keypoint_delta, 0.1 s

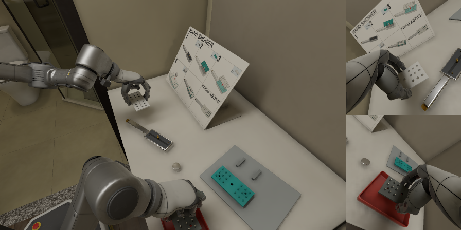R -6 491 145, 6 99 -13, 92 0 39, 53, tips 13 16 134, 26 85 135, 7 86 135, -11 46 60. L -168 459 557, 0 100 -1, -85 -1 -52, 53, tips 13 -14 134, 26 -83 135, 7 -84 135, -11 -47 60. Base. Camera 565, -4 71 71, 100 5 0

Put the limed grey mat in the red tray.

R500521503513501506486501493t501518497i499491498m499492499r500499500 L500500500513500508487500492t498482498i499509499m500509497r500500500 B500500500
